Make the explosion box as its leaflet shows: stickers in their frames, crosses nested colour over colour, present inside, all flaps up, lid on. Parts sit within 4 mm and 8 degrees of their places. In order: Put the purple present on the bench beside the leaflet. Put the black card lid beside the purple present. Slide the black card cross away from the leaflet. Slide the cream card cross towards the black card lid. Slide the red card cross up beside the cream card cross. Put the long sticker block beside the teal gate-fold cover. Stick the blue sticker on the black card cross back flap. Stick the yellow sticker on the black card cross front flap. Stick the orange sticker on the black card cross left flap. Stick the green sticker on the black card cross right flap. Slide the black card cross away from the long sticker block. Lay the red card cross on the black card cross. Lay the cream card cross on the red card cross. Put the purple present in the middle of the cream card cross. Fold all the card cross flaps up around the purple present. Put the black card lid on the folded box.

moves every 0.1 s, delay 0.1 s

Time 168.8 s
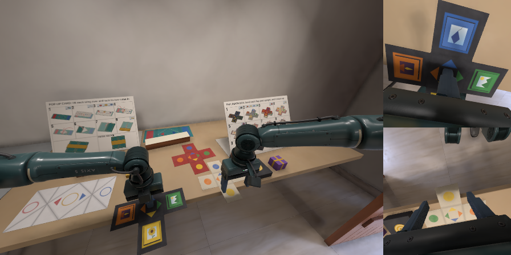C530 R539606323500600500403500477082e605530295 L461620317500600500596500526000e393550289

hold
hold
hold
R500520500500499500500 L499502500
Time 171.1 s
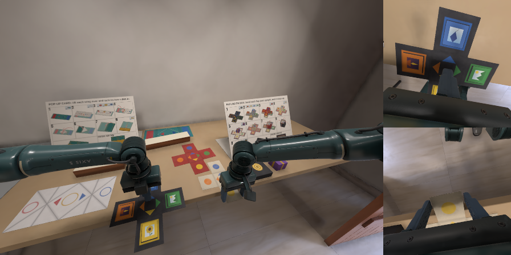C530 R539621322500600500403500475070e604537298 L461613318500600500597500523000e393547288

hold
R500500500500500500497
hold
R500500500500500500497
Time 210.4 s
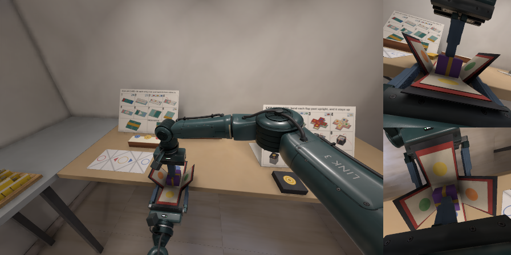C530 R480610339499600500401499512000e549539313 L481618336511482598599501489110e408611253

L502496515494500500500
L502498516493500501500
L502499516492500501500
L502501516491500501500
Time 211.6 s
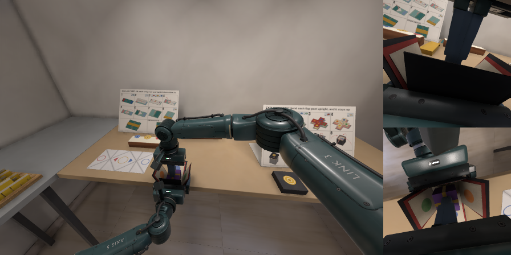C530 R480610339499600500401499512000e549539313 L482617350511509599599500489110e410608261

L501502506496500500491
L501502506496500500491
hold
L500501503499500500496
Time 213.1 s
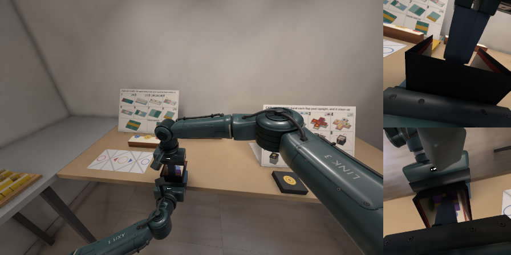C530 R480610338500600500401500512000e549539313 L483617351510514599599500490084e410608262

R497504472e502495500 L497501473e491501488
R497504472e501494499 L497501473e491501488
R498504472 L497500473e493501487
R498505472 L498501473499499500500
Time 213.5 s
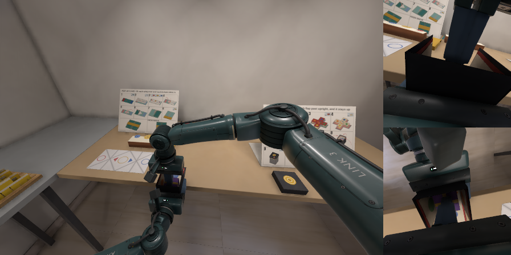C530 R479610327500600500401500512000e550536313 L481617339511513599599500489084e407608257

R498506474500499499500 L498502475
R498508477 L498503478
R499512486 L499507487
R500516496499500500500 L500512497
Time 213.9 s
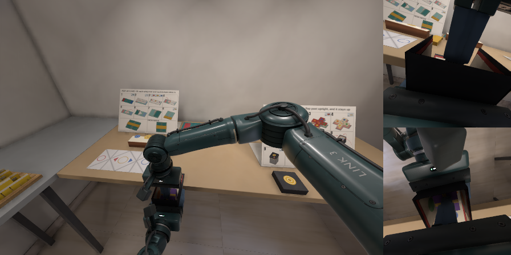C530 R478611316500600501401500511000e550535313 L480619329510514599600499490084e404610250

R501518502 L501514503
R501518504 L501514505
R501517507 L501513508
R501516509 L501512510
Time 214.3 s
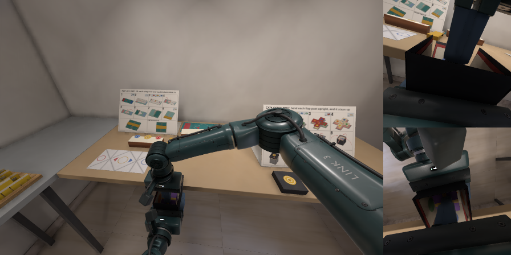C530 R478618317500600500401500511000e549539313 L480625330510513599599499490084e405610249

R501514511 L501510512
R501511511 L501508512
R501508510498500500500e498505500 L502505511497500501500
R501504508497500501500e500502500 L502502509496500501500
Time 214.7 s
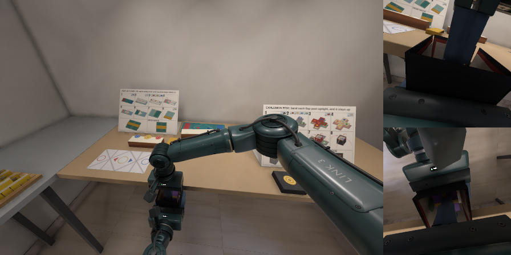C530 R478622322500600499401500511000e549543313 L481630335510514598599500490084e407611250

L501499506
R501502500499500500500
R500498500
R500492500 L500499502
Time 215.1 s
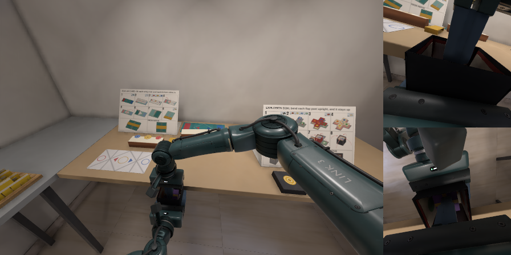C530 R479622324499600497401500512000e549543314 L481630336511516598599500489084e408611252

R500477500
R500463500 L499500502499499500500
R500457500
R500460500e504476497
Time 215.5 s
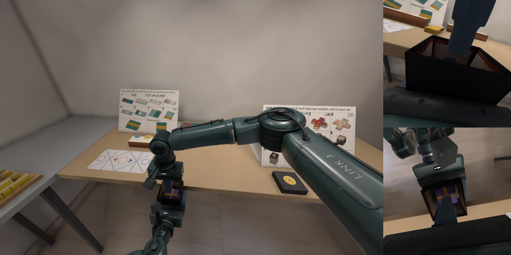C530 R479611324499600497401500511000e550539313 L481630336511517598599500489084e408611252

R500476500e501485498
R500492500
hold
hold
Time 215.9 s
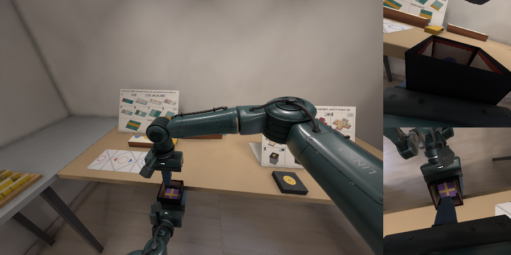C530 R479602324499600497401500511000e551532313 L481630336511517598599500489084e408611252

R522501502500500500540
R544501505500500500540
R552500506500500500540e547496497
R550500505500500499540e546494493
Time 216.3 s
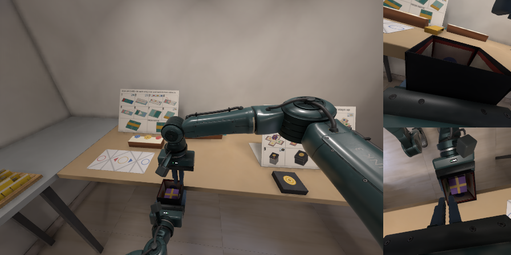C530 R491602325499600497401500511013e561532313 L481630336510517598599500489084e407611252

R550500504500500499540e547496490
R551500505500500500540e545500488
R551500505499500500540e544500485
R551500505499500500540e542500482
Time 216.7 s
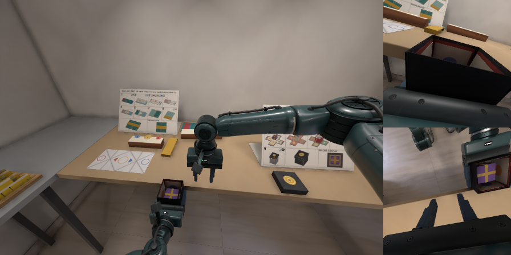C530 R513602327499600498401500511049e581531309 L481630336511517598599500489084e407611252

R550500505500500499540
R550500505500500499540
R551500504500500500539
R551500504
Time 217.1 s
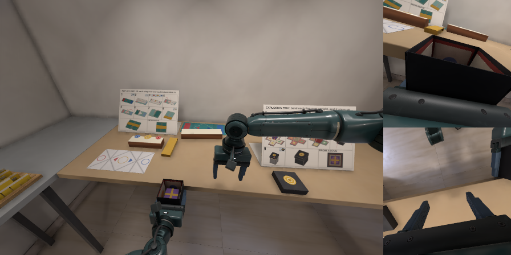C530 R536601330500600498401500511085e600531300 L481630336511517598599500489084e407611252

R550500505e531502473
R550500505e527502473
R550500505e525506473
R550500505e523507473
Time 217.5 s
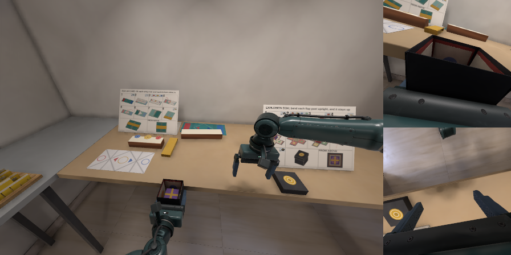C530 R558601332499600498401500511110e614533287 L481630336511517598599500489084e408611252

R551500505e520505473
R551501505
R550500505501500499500
R550500505
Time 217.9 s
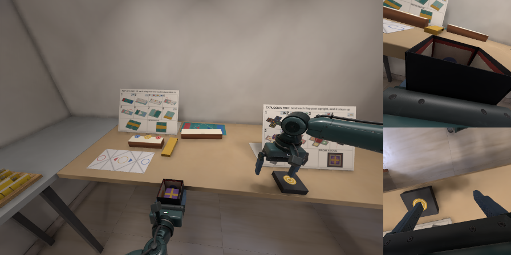C530 R581601334500600499401500511110e624536275 L481630336511517598599500489084e407611252

R550500505
R547500505
R529500503
hold
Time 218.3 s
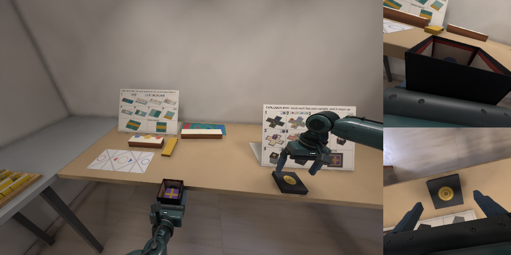C530 R602601336500600500401500511110e628539267 L481630336511517598599500489084e407611252

R500500501
hold
R499503501
R498516503500499500500e498498504
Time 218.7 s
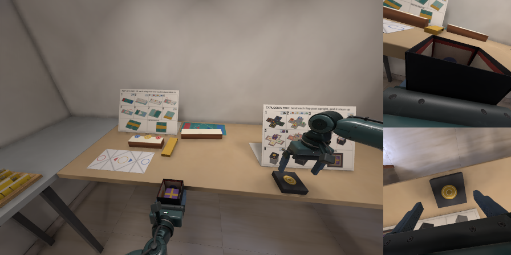C530 R602601336501600500401501511110e628540266 L481630336511517598599500489084e407611252

R497528505500499501500
R497528504
R499524501
R500521500
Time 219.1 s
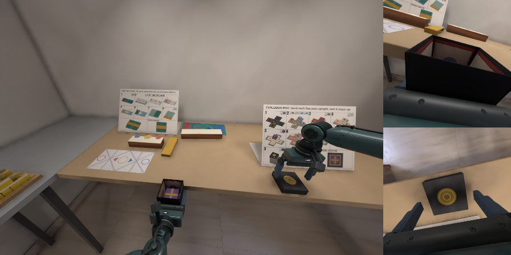C530 R601612337500600499401500510110e627540269 L481630336511517598599500489084e407611252

R500519500
R500512500
hold
hold
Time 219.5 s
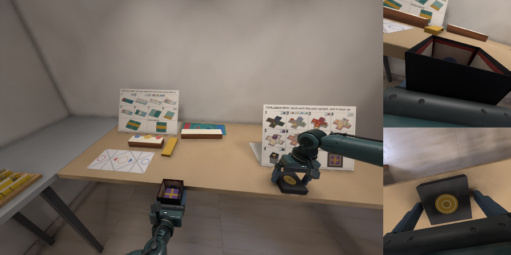C530 R601618337500600499401500510110e627542270 L481630336511517598599500489084e407611252

R500500501500500500495
hold
R500500500500500500495
R500500500500500500495
hold
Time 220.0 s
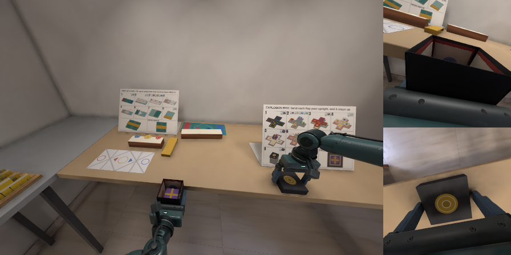C530 R601618337500600500401500510104e627542270 L481630336511517598599500489084e407611252

R500500500500500500495
hold
R500500500500500500495
hold
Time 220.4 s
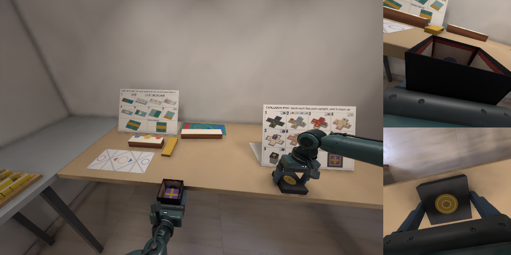C530 R601618337500600500401500510095e627542270 L481630336511517598599500489084e407611252

R500500501500500500495
hold
hold
hold
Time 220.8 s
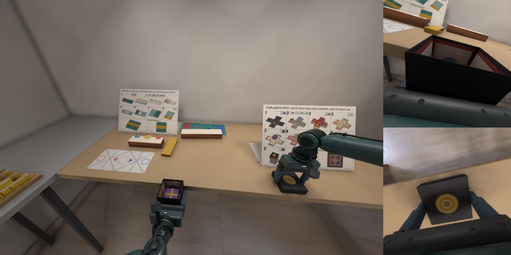C530 R601618337500600500401500510090e627542270 L481630336511517598599500489084e407611252

hold
R491483499
R480468499
R468470498
R458480498e492490514
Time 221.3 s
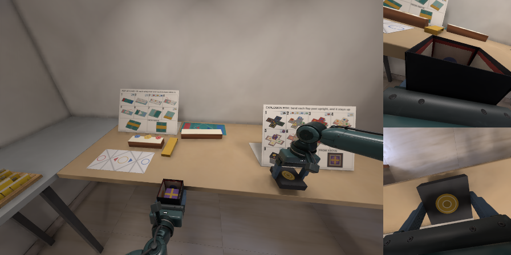C530 R595609337500600500401500511090e627541270 L481630336511517598599500489084e407611252

R453485499500500500500e489488518
R452486498
R452485498
R452485498
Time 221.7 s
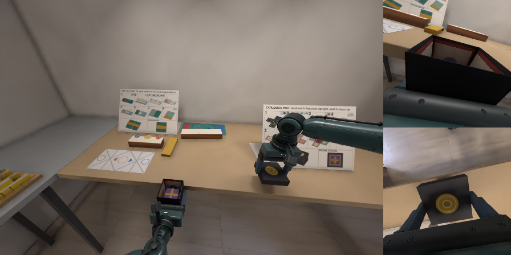C530 R574602336500600500401500510090e622536278 L481630336511517598599500489084e407611252

R452485498500500500500
R453486498e477487524
R452487498e474485524
R452488497
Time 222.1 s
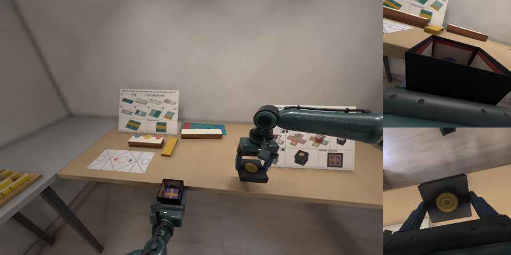C530 R553596335500600500401500510090e613532288 L481630336511517598599500489084e407611252

R452490494
R452493492
R452497490e467492520
R452500489e465492519
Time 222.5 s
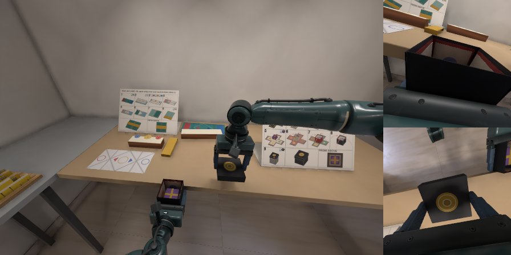C530 R532592332500600500401500510090e600528298 L481630336511517598599500489084e407611252

R452500488499500500500e463495518
R452500488e462497516
R452500488499500501500e460498514
R452500488e459499512
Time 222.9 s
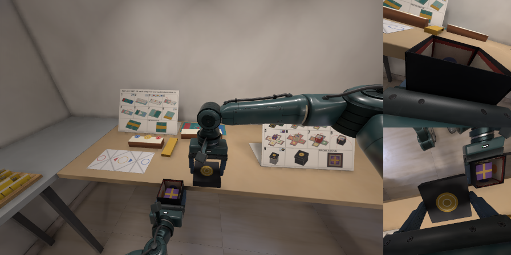C530 R510592326500600498401501510090e584525306 L481630336511517598599500489084e408611252

R452501488e458498509
R452501487e456500507
R452500487e456500504
R455500488499501500500e458503502
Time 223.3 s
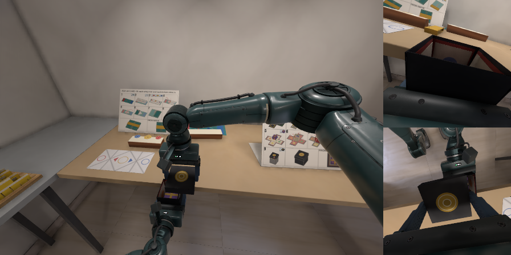C530 R489592320500600497401500511090e564525311 L481630336511517598599500489084e408611252

R472500493e474502500
hold
hold
hold
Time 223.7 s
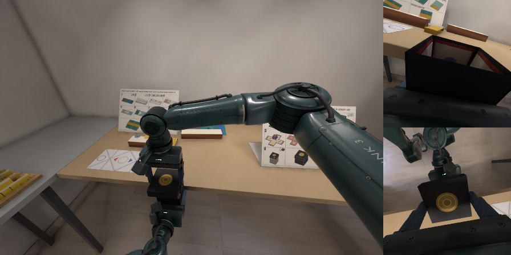C530 R479592318500600496401500511090e552525311 L481630336511517598599500489084e407611252

hold
hold
R501514513498500500500
R502528524497500501500
R502531520
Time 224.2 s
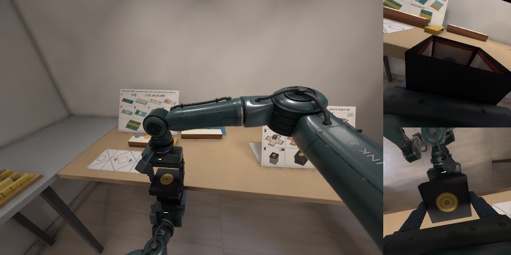C530 R479596322500600494401500511090e552527312 L481630336511517598599500489084e408611252

R501526511499499500500
R500520504e496508501
R500516501
R500512500
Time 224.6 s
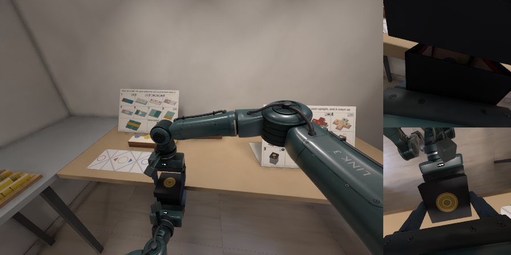C530 R480607326500600493401500511090e551535313 L481630336511517598599500489084e408611252

R500510500
hold
R500502500
hold
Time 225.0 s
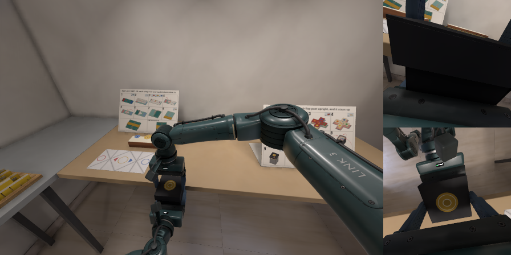C530 R479610326499600493401500511090e551537313 L481630336511517598599500489084e407611252

hold
R500504500
R500509500
R500511500
R500510500
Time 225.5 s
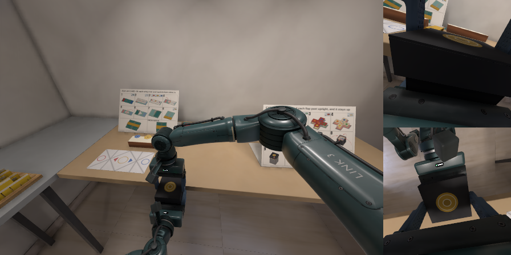C530 R479613325499600493401500511090e550538313 L481630336511517598599500489084e407611252

R500506500
hold
R501502500500500500500
hold
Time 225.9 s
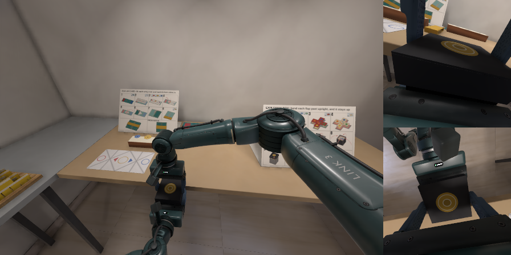C530 R479615326499600493401500511090e550539314 L481630336511517598599499489084e407611252

hold
R500494495501500500500 L499493497501499501500
R499486490503499500500 L498484493503499501500
R499477492 L499475494
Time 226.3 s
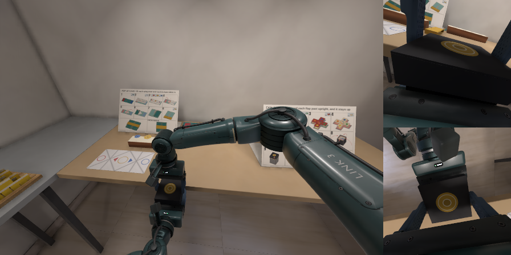C530 R479612324499600495401499511090e551538313 L481628335510515598600500490084e407611252

R500471498e501483498 L499471499
R501472507e501485498 L500472508
R502478515e501490498 L502478516500500500500
R504488527e499497499 L503488527
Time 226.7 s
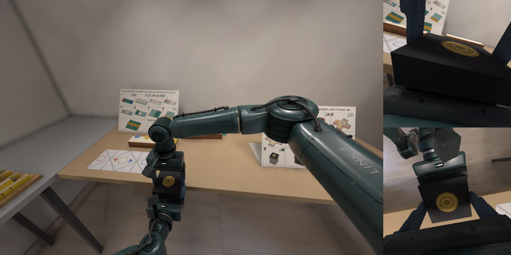C530 R479601325499600496401499510090e552532313 L481616337510514599600500490084e406609253

R504497535e495504500 L503497535
R504502539e491508501 L504502538
R504503536 L504504536
R503507523 L503507523
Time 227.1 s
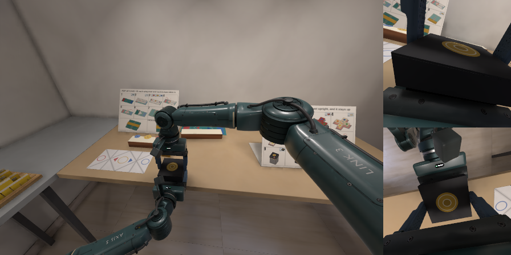C530 R481600340499600495400499510090e550533312 L483615352509514599600500490084e410608262

R501510509 L501511508
R500507502 L500508501
hold
R500501500
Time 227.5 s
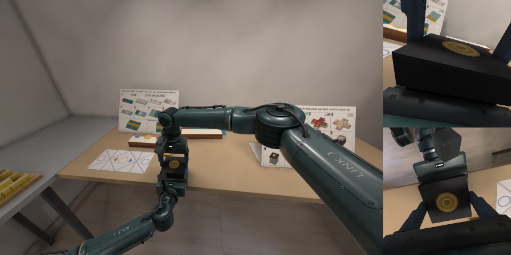C530 R482603345499600496400499510090e548536313 L483618356510514599600500490084e413608265

hold
L500502500500500500526
hold
hold
L500500500
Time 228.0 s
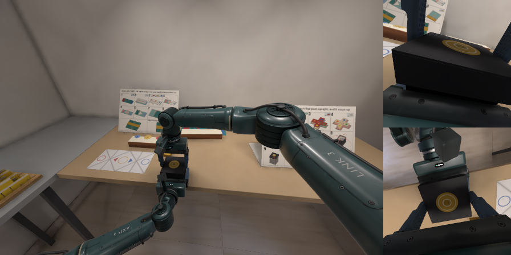C530 R482603345499600496401499510090e548536313 L483618356509514599600500490098e413608264

hold
hold
L500500499
L499499494
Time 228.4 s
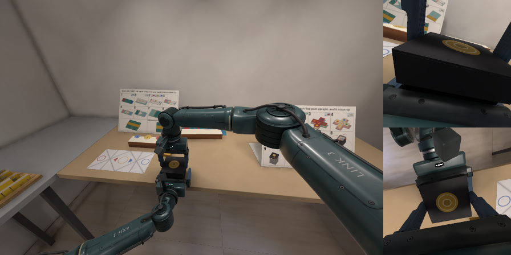C530 R482603345499600496401499510090e548536313 L483618356510514599600500490110e413608264

L498498487
L497496472e488500489
R500501500499500500520 L496495459e485502482
L495495453
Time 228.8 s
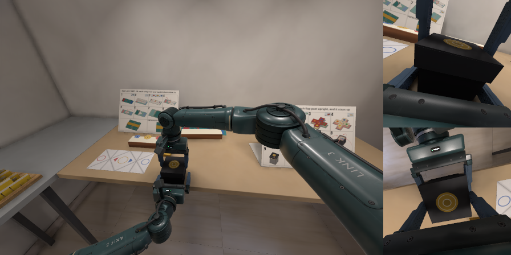C530 R482603345499600496401499510090e548536313 L482617346510514599600500490110e410608261

L495494452
L495494452500500500500
R500496500 L495495456
R500478500 L497497473
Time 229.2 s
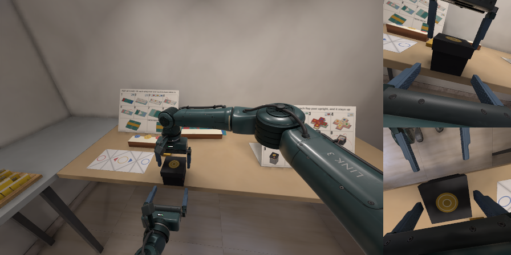C530 R482603345499600495401499510110e548536313 L480614325510514598599500490110e404609250

R500458500e502477496
R500449500e501472494
R500453499
R500472499
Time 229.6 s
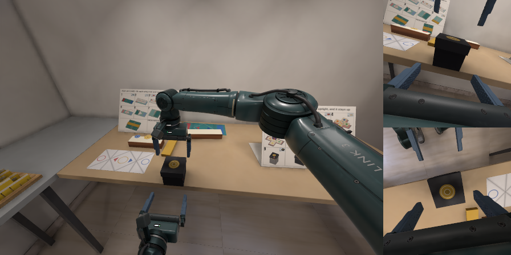C530 R482585345498600496400499510110e548528312 L480614321510514599599500490110e402609246

R500491500
hold
hold
hold
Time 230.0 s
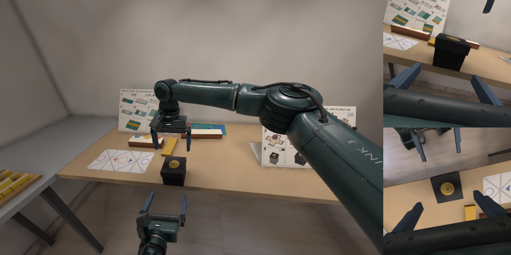C530 R482580345499600495400499510110e548525311 L480614321510514599600500490110e402609246

hold
hold
hold
hold
